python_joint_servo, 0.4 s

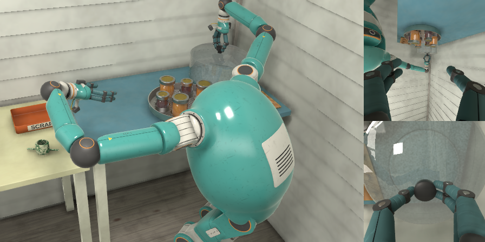R joints 120 108 -86 69 103 -101 17, 436 -625 180, 1 1 -100, 88 -47 0, 35, tips 0 -26 145, 12 26 146, -12 26 146. L joints 73 91 -30 96 -20 76 20, 467 209 259, -10 -93 -35, 99 -10 0, 91, tips 0 55 146, 12 -53 147, -12 -53 147. Torso joints 379. Base. Camera -568 1186 1058, 47 -69 -55, -81 -59 5
right.servo_j([2.088, 1.886, -1.492, 1.205, 1.791, -1.762, 0.290])
right.gripper.move(0.035)
right.move_thumb(0.000, -0.026, 0.145)
right.move_index(0.012, 0.026, 0.146)
right.move_middle(-0.012, 0.026, 0.146)
left.servo_j([1.267, 1.582, -0.519, 1.681, -0.355, 1.320, 0.341])
left.gripper.move(0.091)
left.move_thumb(0.000, 0.055, 0.146)
left.move_index(0.012, -0.053, 0.147)
left.move_middle(-0.012, -0.053, 0.147)
torso.move(0.379)
base.move(0.000, 0.000, 0.000)

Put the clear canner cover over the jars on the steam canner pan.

right.servo_j([1.582, 1.807, -1.012, 1.151, 1.753, -1.801, 0.295])
right.gripper.move(0.020)
right.move_thumb(0.000, 0.000, 0.135)
right.move_index(0.012, 0.005, 0.139)
right.move_middle(-0.012, 0.005, 0.139)
left.servo_j([1.177, 1.462, -0.450, 1.623, -0.453, 1.369, 0.401])
left.gripper.move(0.092)
torso.move(0.422)
